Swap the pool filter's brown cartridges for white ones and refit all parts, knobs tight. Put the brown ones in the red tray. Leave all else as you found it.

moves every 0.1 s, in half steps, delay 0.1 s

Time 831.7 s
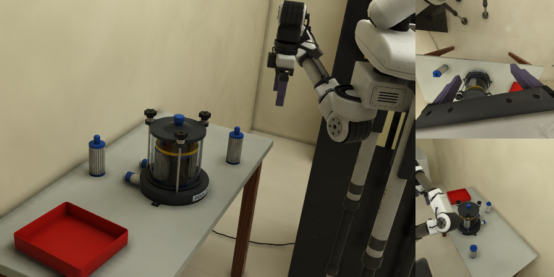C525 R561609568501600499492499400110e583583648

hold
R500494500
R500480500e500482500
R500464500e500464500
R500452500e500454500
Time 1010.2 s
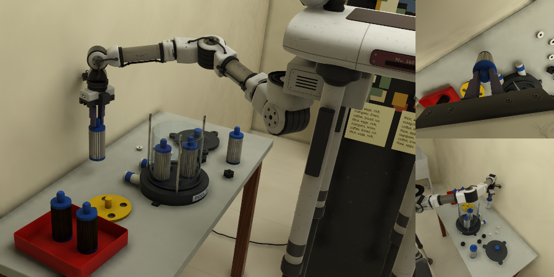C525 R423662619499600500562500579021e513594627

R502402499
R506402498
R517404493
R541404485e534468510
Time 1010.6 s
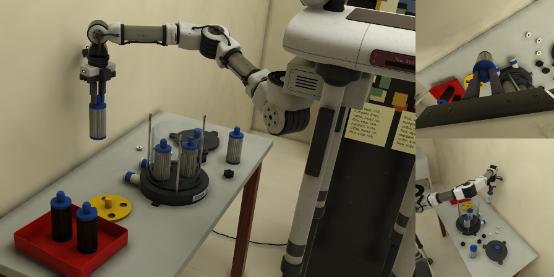C525 R425642619499600500562500579021e516585625

R567404477499500498500e553472523
R595406471e573474534
R612408464e588464530
R620426461e590482534
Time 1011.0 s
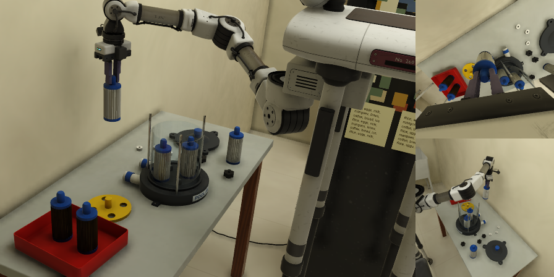C525 R443622613499600500562501579021e530578631

R621446460e586492532
R621474463e590498529
R621492463
R620504461
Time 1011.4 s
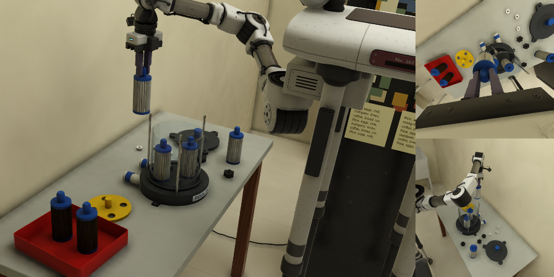C525 R467614605499600500562501579021e550577637

R619514460
R612534464
R598552469498500497500
R570552477
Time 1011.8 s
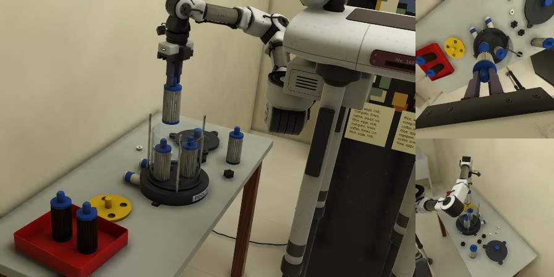C525 R490620598499600500562501579021e568579640

R544540486
R521522492
hold
hold
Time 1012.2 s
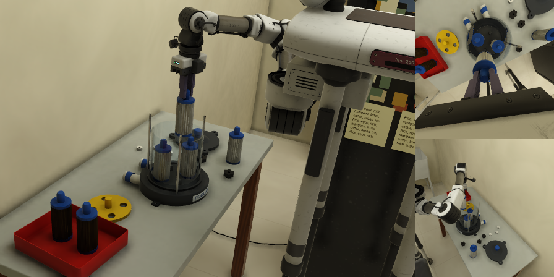C525 R496625596500600500562501579021e573582641

hold
R498512501
R498528501
R500552500
R500570500e494534512
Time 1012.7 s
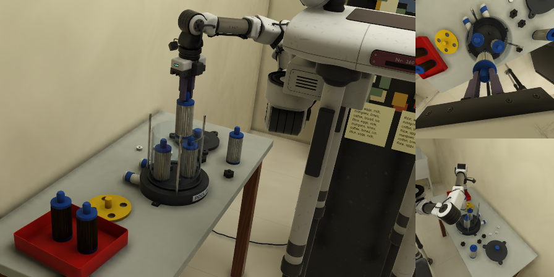C525 R496629596500600500562500579021e573584642

R500584500
R498588501
R500590503
R501588502
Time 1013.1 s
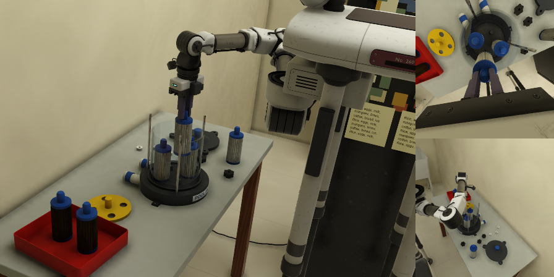C525 R496647596500600500562500579021e572592644

R501584502
R500574500
R500552500
R500530500
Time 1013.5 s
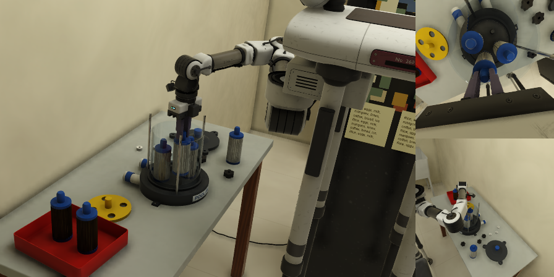C525 R496664596500600499562501579021e571598646

R500514500
R500504500
hold
hold
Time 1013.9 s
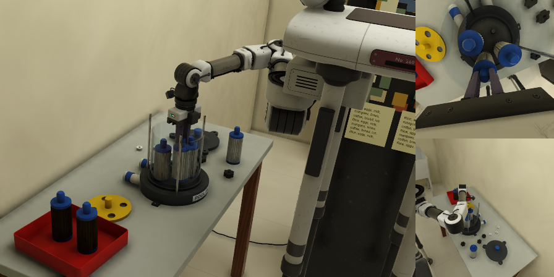C525 R496666596500600500562500579021e571599646

R500502500
R500506500
R502510499502500499500
R502510499
R500510500
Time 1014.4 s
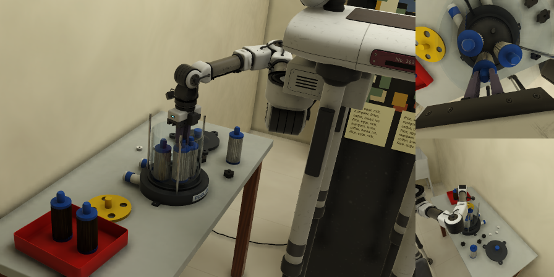C525 R496668596500600500562500579021e570600646

R500512500
R501512502
R501512502
R500510500
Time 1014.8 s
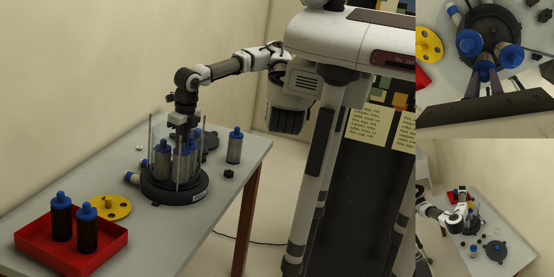C525 R496671596500600500562500579021e570601647

R500510500
R500508500
R501504502
R500500500
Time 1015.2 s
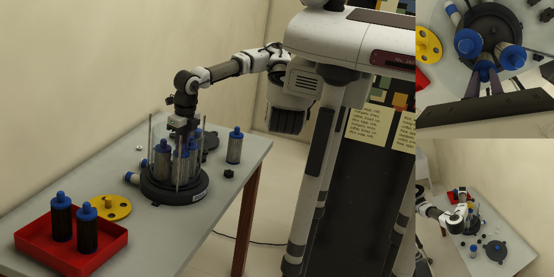C525 R496672596500600500562500579021e570602647

hold
hold
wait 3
R501500502500500500517
hold
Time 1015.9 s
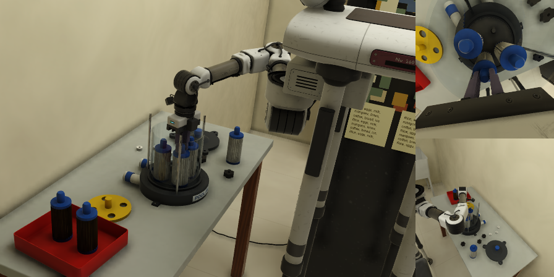C525 R496672596500600500562500579021e570601647

hold
hold
hold
hold
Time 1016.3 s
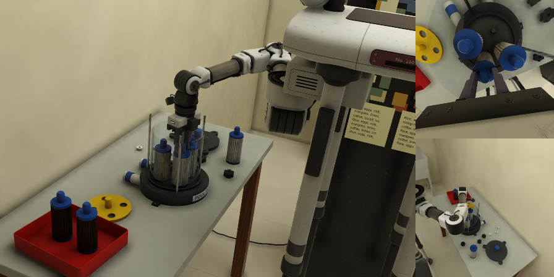C525 R496672596500600500562500579038e570601647

hold
hold
R500488500
R500470500
R500444500
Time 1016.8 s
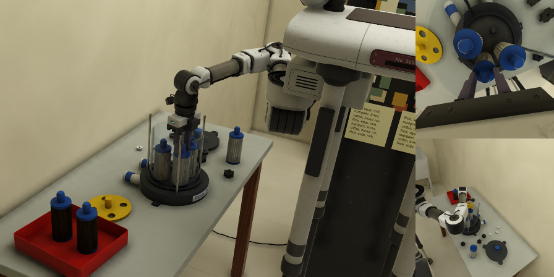C525 R496671596500600500562500579038e570600646

R503424500500496500500
R512414513500484500500
R523416533500470500500
R542432556499448498500
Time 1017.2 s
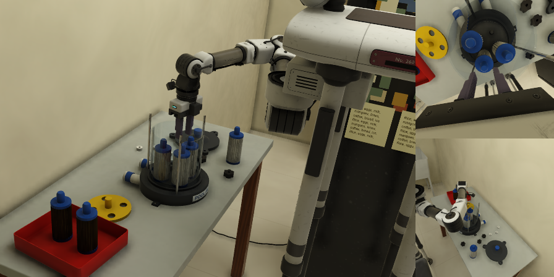C525 R498655598500600501556500583038e577594645

R557454577500430497500e589540493
R568476592500416497500e598558489
R571492596500412497500e599566483
R571500596500410500500e593554473
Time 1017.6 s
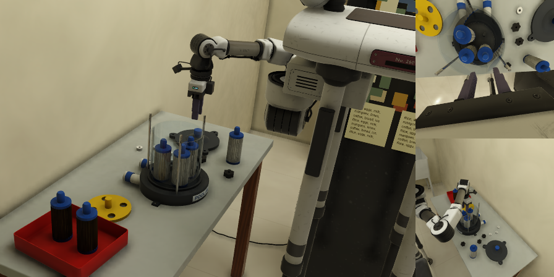C525 R510646614500600500507500600038e596604642

R570502595502412499500e588526464
R571512596502410499500e586500456
R573526598500408497500e577508457
R574552600500408497500e569522458
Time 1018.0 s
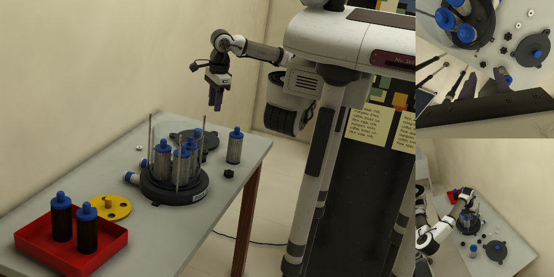C525 R524648634499600500446500584038e615608634

R573574598502410499500e561528459
R568586592502416499500e549538465
R560584580502424499500
R543568557502442499500
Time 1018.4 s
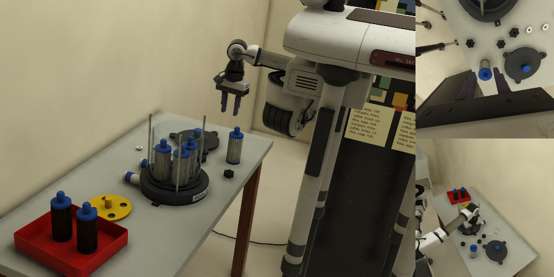C525 R539663654500600500407500537038e625616627

R527544537502464499500
R513522518502482499500
hold
hold
